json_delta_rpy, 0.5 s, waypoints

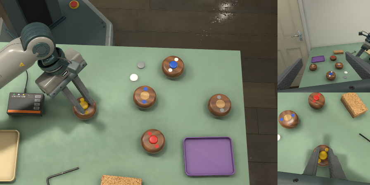R 545 -187 59, 45 5 -89, 11 -99 0, 24. L 493 271 280, 68 -72 -15, -72 -69 4, 128. Camera 907 -350 1130, -25 26 -93, 69 73 2

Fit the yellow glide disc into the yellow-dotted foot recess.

{"right": {"position": {"x": 0.1, "y": 0.5, "z": -7.2}, "grip": 0.30}, "left": {"position": {"x": 0.2, "y": 0.0, "z": -0.2}}}
